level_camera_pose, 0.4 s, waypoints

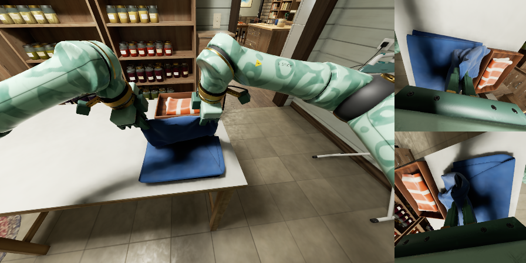R 18 270 348, -13 93 34, 10 35 -93, 11. L -165 269 325, 11 93 36, -11 -35 93, 8. Base. Head -6 43. Camera 436, 0 68 73, 100 0 0
R505567337487593534510535407011 L459567331511593536489465593008 B500500500 E500500

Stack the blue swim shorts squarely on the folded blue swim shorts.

R506586321486584553510554416007 L461586315509584554491446584006
